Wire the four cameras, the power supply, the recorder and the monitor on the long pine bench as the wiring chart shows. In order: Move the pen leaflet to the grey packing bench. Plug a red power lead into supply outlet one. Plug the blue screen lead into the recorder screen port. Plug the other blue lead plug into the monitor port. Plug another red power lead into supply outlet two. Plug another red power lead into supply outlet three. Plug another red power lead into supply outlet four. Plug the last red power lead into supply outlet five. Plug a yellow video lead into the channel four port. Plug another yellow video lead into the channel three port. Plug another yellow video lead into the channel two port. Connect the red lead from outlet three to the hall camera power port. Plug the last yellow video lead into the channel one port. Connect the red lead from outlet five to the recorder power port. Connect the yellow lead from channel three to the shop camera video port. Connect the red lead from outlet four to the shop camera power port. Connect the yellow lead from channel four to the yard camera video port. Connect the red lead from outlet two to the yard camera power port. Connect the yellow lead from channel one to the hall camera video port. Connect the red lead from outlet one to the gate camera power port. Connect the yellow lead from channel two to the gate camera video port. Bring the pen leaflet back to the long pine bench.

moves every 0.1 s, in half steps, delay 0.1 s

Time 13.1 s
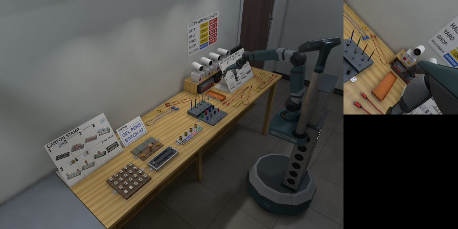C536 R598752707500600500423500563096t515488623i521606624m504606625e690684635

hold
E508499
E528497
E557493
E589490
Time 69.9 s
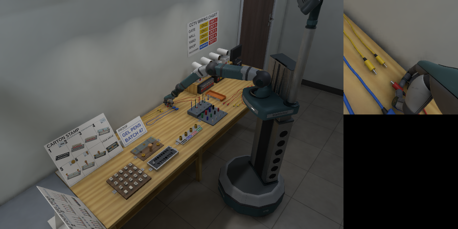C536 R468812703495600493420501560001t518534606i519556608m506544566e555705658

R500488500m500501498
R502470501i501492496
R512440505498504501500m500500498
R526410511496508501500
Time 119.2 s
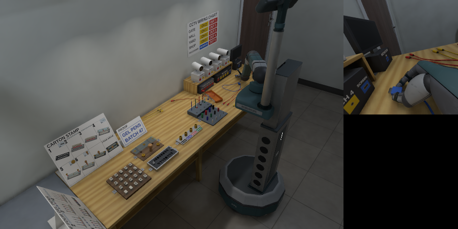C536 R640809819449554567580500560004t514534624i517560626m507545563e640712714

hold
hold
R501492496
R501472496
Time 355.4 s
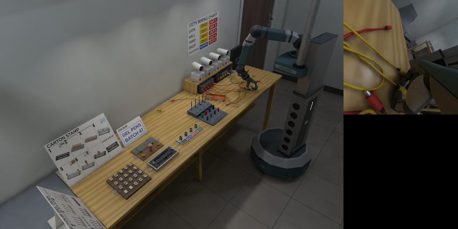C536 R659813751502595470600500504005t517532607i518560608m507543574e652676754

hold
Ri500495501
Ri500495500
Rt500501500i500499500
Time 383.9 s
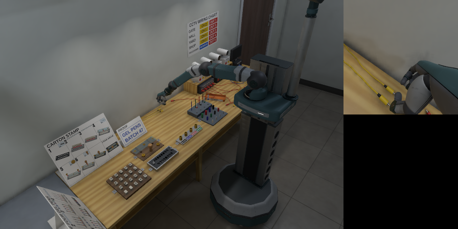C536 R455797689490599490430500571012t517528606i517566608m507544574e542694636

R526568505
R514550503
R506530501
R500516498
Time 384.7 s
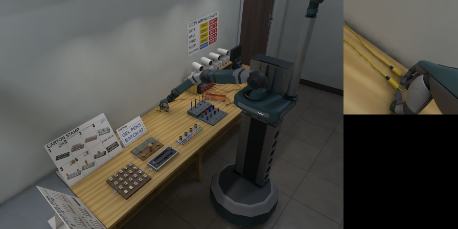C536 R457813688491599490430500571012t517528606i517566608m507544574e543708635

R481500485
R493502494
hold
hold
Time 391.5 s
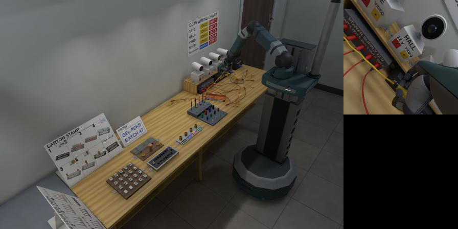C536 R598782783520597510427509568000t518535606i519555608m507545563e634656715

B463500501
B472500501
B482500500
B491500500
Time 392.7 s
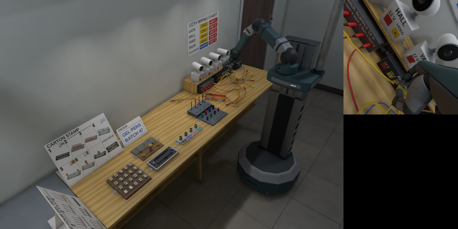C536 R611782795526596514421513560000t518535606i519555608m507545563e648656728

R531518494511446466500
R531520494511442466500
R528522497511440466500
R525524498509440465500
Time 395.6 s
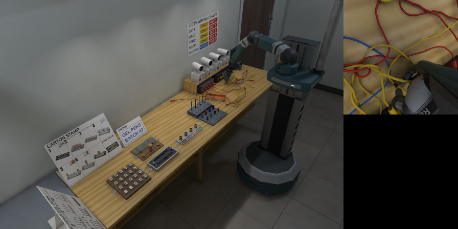C536 R612806805512560579451573452000t519535606i519555607m507545563e643681734

R494502513478506490500
R492502516471508486500
R492502516467508483500
R494502513474506487500
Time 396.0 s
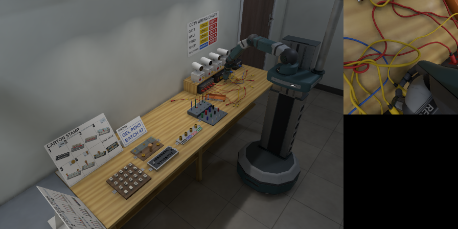C536 R611807807521571567454567442000t519535606i519555607m507545563e643687735

R498500508484504492500
hold
hold
R500500500500500500500
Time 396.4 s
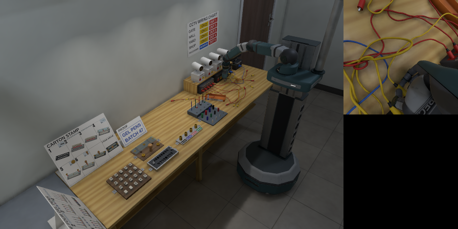C536 R611807808527577558457564436000t519535606i519555607m507545563e643698735

hold
hold
hold
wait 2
R495500505
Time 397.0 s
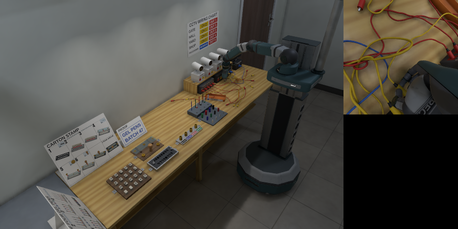C536 R611808808527577558457564436000t519535606i519555607m507545563e643699735

R492500508
R492500506
R494500507
hold
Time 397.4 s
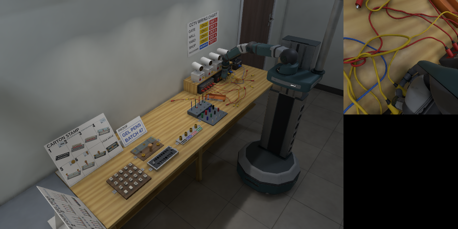C536 R609807810527577558457564436000t519535606i519555607m507545563e643702734

R498500501
hold
hold
R496496499516494508500t501513494i503487491m500500499
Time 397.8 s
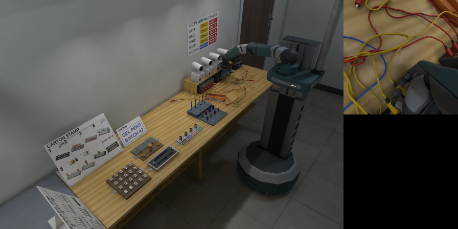C536 R609808810527577558457564436000t519535606i519555607m507545563e643703734

R493494496531490516500t500511496i502489493
R491488494536490520500t500509497i502490494
R491488494535490517500t500508497i502491495
R493490496522494510500t500507497i501492495
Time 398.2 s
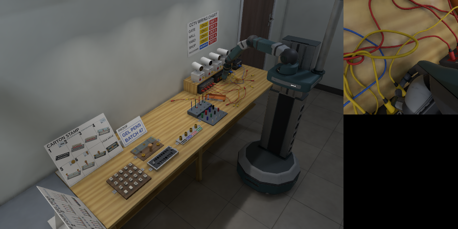C536 R608806809515565575453571448001t519534607i519555608m507545562e642689734

R496494499509498505500
Rt500506497
Ri502492495
Rt500508497i502491494m500500501
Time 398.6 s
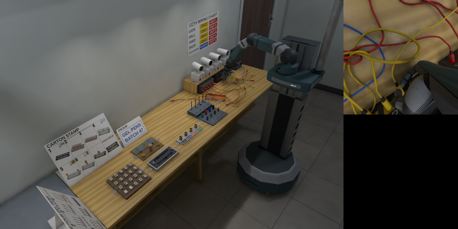C536 R607805809511560579451573452002t519534607i518556608m507545562e642684734

R495496505t501513493i503486490
R492494508t502517492i504483488
R489494511500500500500t502517491
R489496511i504483487
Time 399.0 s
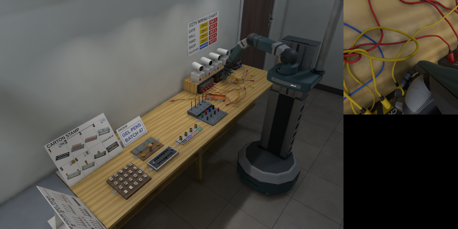C536 R606805810511560579451572451001t519534607i519556608m507545563e642685734

R491494512t501517491
R491494512
hold
R493492511
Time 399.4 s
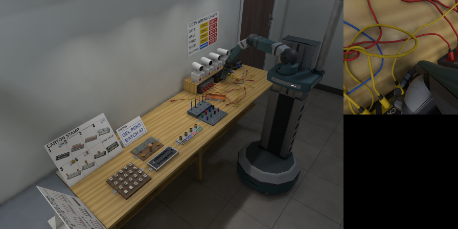C536 R605805810511561579452572451001t521535606i518556608m507545563e641686734

R493492513502500501500
R491492512
R491490512
hold
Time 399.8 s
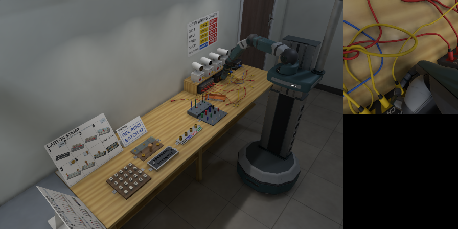C536 R605805810511561579452572451001t521535606i518556608m507545563e641686734

Rt499517490i504483489m500500499
hold
hold
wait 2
R490490514
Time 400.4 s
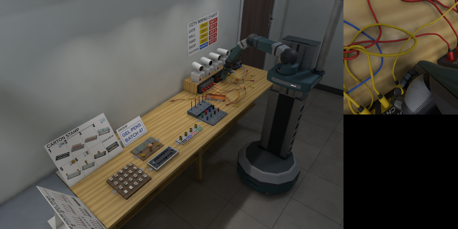C536 R605805810511561579452572451001t521535606i518556608m507545562e641686734

hold
R490492514
R490494514
R490494514
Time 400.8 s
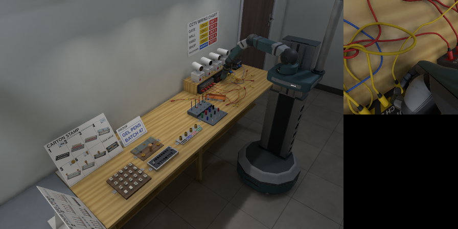C536 R604805811510561579452572451001t523535606i518557609m507545562e641686734

R490496514
hold
R490494516
hold
R490492516502500501500
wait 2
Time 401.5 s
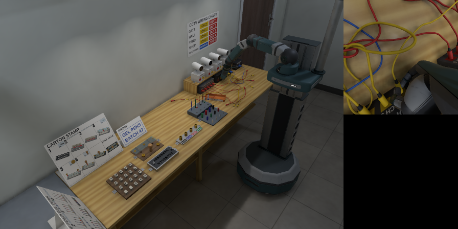C536 R604805811510561579452572450001t523535606i518557609m507545562e641687734

R495496509t496513493i503485491
R501498504t496511494i503487492
R503498503t496510495i502488493
Rt496508496i502489494
Ri502490494
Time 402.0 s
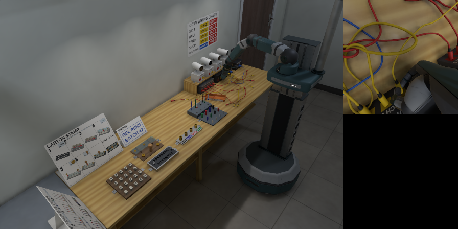C536 R605805811510560579452573451001t521535606i518557609m507545562e641686734

Rt498507497
Ri502491494
Rt498506497
Rt498505498i501493496
R502500501t499502499i500497499
R502502499500502500500t500499500i500501500
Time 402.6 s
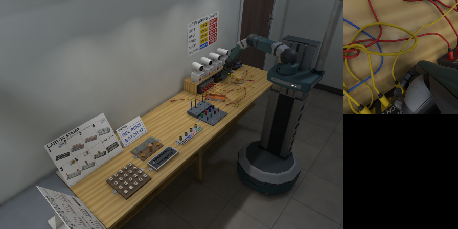C536 R605805811510560579452573451001t521535606i518557609m507545562e641686734

Rt501497500i500503500
Rt500495500i499505499
Rt498492500i499509498m500499505
R502500499t497493501i499506499m500498507
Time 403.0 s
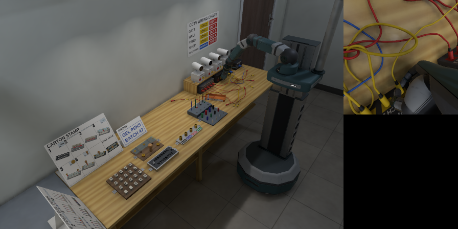C536 R605805811511560579451573451007t521531606i518561609m507545562e641686734

R505500497t498499500m500499508
R507500498t498502500m499500506
R507500496i500499500m499500505
R505500495
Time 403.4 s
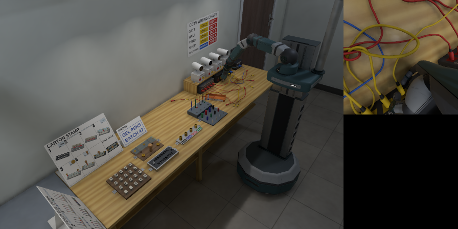C536 R606805810511560579451573451012t518528606i517566608m507544571e642685734

R503500497m500500502
hold
hold
Rt500504500i501494499
R500500500
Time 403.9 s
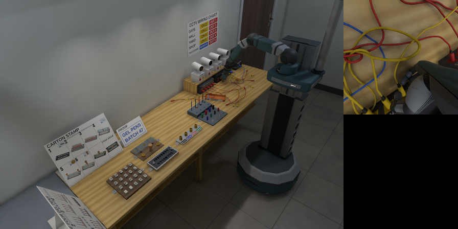C536 R607805810511560579451573451010t517529606i517565608m506543574e642685734

Rt500504500
Ri500495500
Rt500502500
Rt500501500i500496500
Rt500499499i500499499
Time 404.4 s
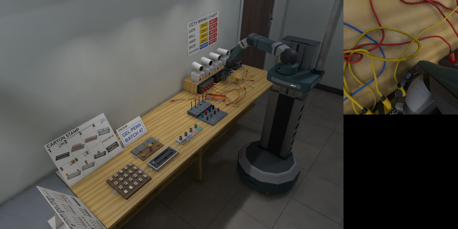C536 R607805810511560579451573451003t517533606i518558608m506543574e642685734

Rt501501498i501498498m500500499
Rt501504497i501496497m500500497
hold
Rt500505498i500495498m500500497
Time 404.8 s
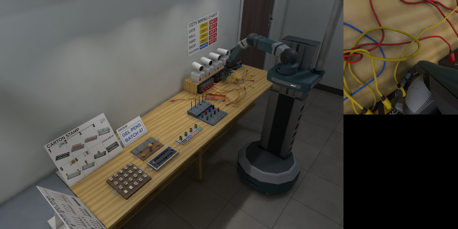C536 R607805810511560579451573451001t518534605i519557607m506543572e642685734

Rt500504499m500500497
Rm500500497
Rm500500497
Rm500500497
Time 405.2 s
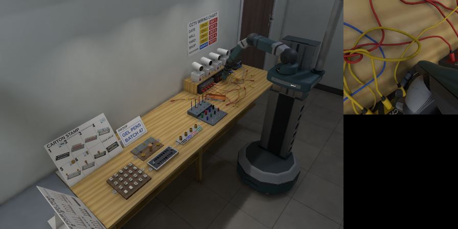C536 R607805810511560579451573451001t518534606i518557607m506544569e642685734

Rt501506498i502493497m500500497
R497498503t501511495i502488494
R494496507t502515492i503485491m500501498
R493496511i503485490m500501498
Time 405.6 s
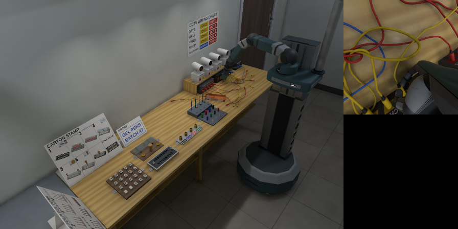C536 R607805810511560579451573451000t518535606i519557608m506544565e642685734

R491494512t502516492i504484490
R491494512m500501499
Rt501515493
R491492512
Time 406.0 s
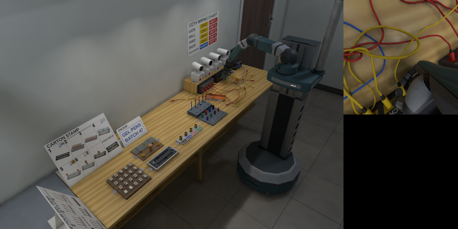C536 R606805810511561579452572451000t519536605i518557608m506545563e642686734

hold
R488492513
hold
R491492510
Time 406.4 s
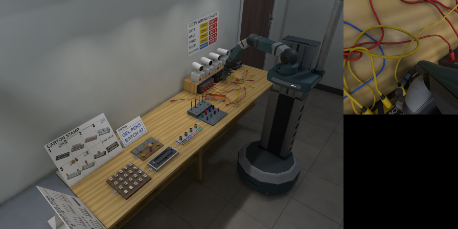C536 R606805810511561579452572451000t518536605i518557608m506545563e642686734

R494492509
Ri504483489
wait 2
R497494505
R499496502
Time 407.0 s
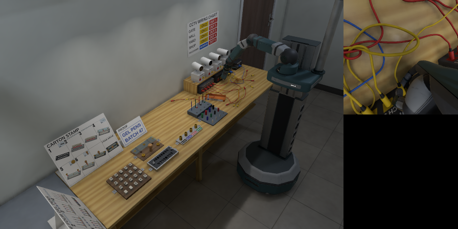C536 R606805811511561579452572451000t518536605i518557608m506545563e642686734

R502496501
R502496499
R502496499
Rt502514493i504482488
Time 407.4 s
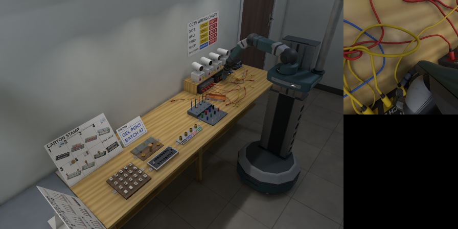C536 R606805811511560579452573451000t517536605i518557608m506545563e642685734

hold
hold
R500500500
hold
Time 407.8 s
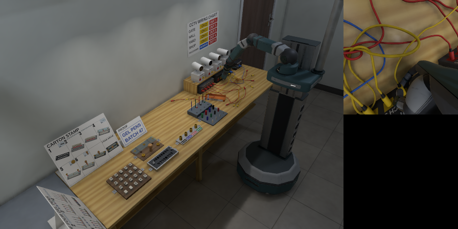C536 R606805811511560579452573451000t517536605i518557609m506545563e642685734

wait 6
Rt502510495i503487491
Rt501503499i501496498
Rt500499500i500501500
Rt500496501i500503500
Rt500494501i499506500
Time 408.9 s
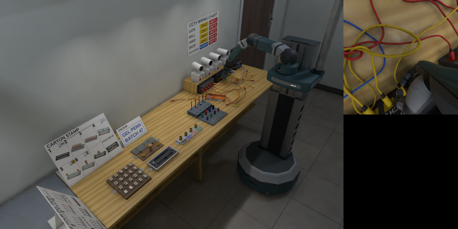C536 R606805811511560579451573451001t517535606i518558609m506545563e642685734

Rt500489501i499512499m500499505
Rt500493500i498511498m500498507
Ri499505499m500498508
Rm500500506
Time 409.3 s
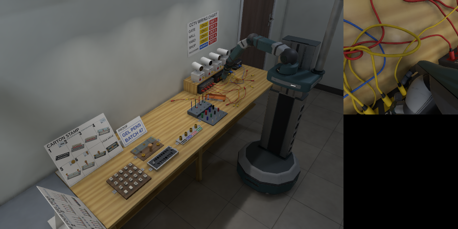C536 R606805811511560579451573451015t516526606i517569608m506544567e642685734

Rm500500504
Ri500499500
hold
R501498496m500500501
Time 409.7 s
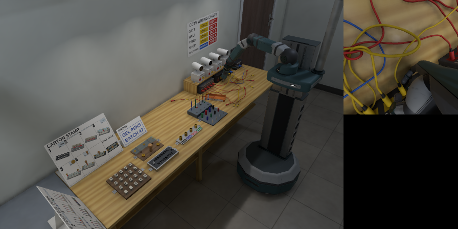C536 R606805811511560579451573451016t517525606i517569608m506543573e642685734

R505488483
R510474463
R525462438499502502500
R536460419500508506500
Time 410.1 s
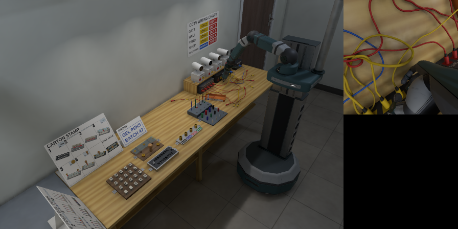C536 R608801805511560579451572451016t517526606i517569608m506543574e642680733

R527470406501520513500
R512482400499530520500
R500488399498534524500
R498492400495534526500
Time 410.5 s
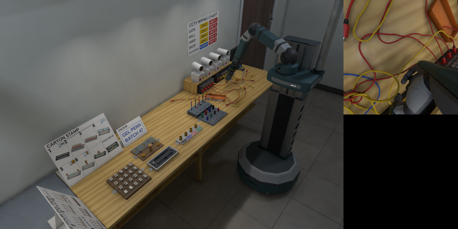C536 R613795781517563576433564463016t517526606i517569608m506543574e640661726

R495494401495534528500
R494494399494532530500
R492496398492530531500
R491496400492530531500
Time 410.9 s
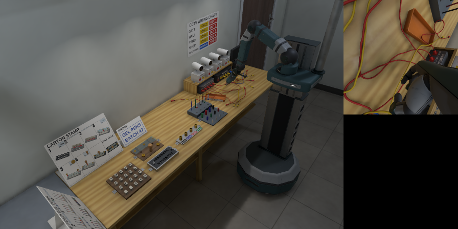C536 R613794762520569569415548477016t517526606i517569608m506543574e637656721

R491496400489528532500
R489496400487526534500
R487498399485526533500
R489498402483522533500
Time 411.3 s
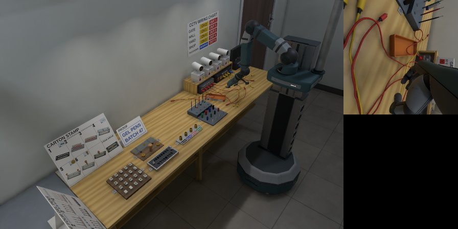C536 R611793740516579559403524494016t517526606i517569608m506543574e631654715

R491498411484518529500
R493500424485514525500
R494500447489510518500
R494500467493506511500
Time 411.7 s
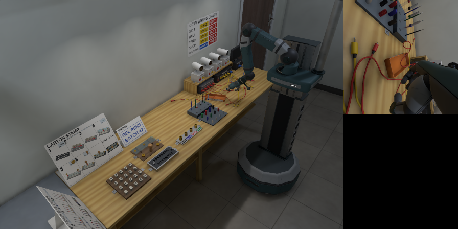C536 R609793722506588547400504505016t517526606i517569608m506543574e624657708

R498500485497502505500
hold
hold
hold
B499500496
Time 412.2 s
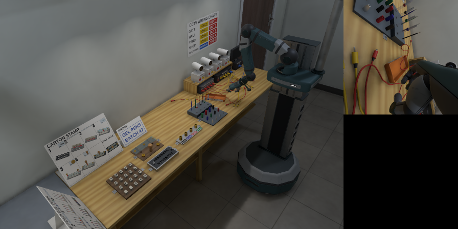C536 R609793719503589545400500507016t517526606i517569608m506543574e622658706

B498500484
R500500500 B496500467
B494500452
R502500502 B492500442
